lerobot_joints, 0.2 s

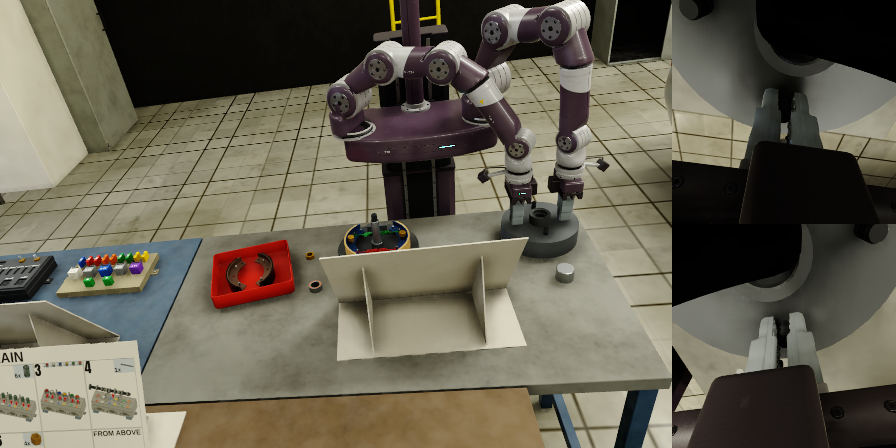R joints -63 52 24 68 0 37 -28, 280 240 931, 0 0 -100, 100 0 0, 11. L joints 39 22 46 107 1 5 -130, 279 365 931, -1 -1 -100, -100 0 1, 11. Torso joints 827. Base. Camera 1499 -62 1773, -83 -13 -55, -6 99 -15
{"right_j1.pos": -62.8, "right_j2.pos": 52.1, "right_j3.pos": 23.7, "right_j4.pos": 67.5, "right_j5.pos": 0.2, "right_j6.pos": 36.5, "right_j7.pos": -27.5, "right_grip.pos": 12, "left_j1.pos": 38.5, "left_j2.pos": 22.3, "left_j3.pos": 45.9, "left_j4.pos": 107.0, "left_j5.pos": 1.0, "left_j6.pos": 5.1, "left_j7.pos": -129.7, "left_grip.pos": 12, "t1.pos": 826.8, "forward.pos": 0.0, "left.pos": 0.0, "turn_left.pos": 0.0}

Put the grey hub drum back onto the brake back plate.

{"right_j1.pos": -62.3, "right_j2.pos": 46.8, "right_j3.pos": 24.6, "right_j4.pos": 71.6, "right_j5.pos": -0.1, "right_j6.pos": 36.5, "right_j7.pos": -27.7, "right_grip.pos": 0, "left_j1.pos": 36.7, "left_j2.pos": 17.1, "left_j3.pos": 44.9, "left_j4.pos": 111.2, "left_j5.pos": -0.8, "left_j6.pos": 6.5, "left_j7.pos": -126.1, "left_grip.pos": 0, "t1.pos": 828.5, "forward.pos": 0.1, "left.pos": 0.2, "turn_left.pos": 0.0}
